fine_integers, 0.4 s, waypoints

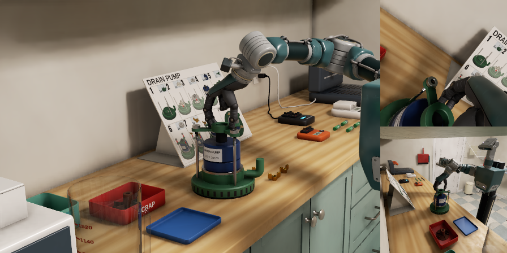R 535 -12 183, -1 0 -100, 100 -5 -1, 48, tips 15 16 124, 24 79 125, 6 79 125, -10 43 56, -22 42 51. Camera -275 1090 523, 62 -74 -25, -77 -63 -3
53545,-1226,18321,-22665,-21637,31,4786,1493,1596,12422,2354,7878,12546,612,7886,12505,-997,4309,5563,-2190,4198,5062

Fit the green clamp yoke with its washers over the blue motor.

53577,-1181,17296,-22669,-21642,28,3294,1729,4087,11906,2260,6438,12311,559,6632,12188,-1009,4336,5552,-2153,4198,5055
